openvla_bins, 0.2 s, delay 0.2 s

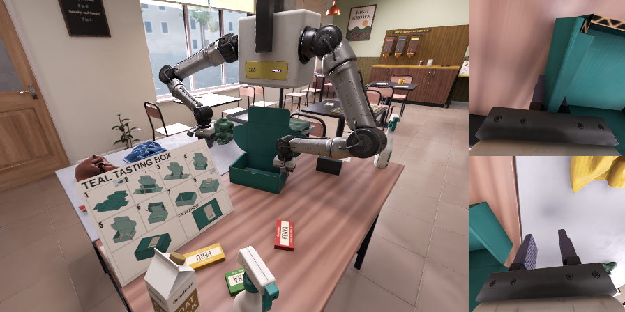R -152 -59 1160, 2 90 44, -89 -18 42, 40. L 241 103 1057, 3 90 44, -89 -17 42, 10. Base. Camera 613, -3 -90 -44

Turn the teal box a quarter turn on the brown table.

128 128 128 128 128 128 107 138 126 132 127 107 119 0 128 128 128
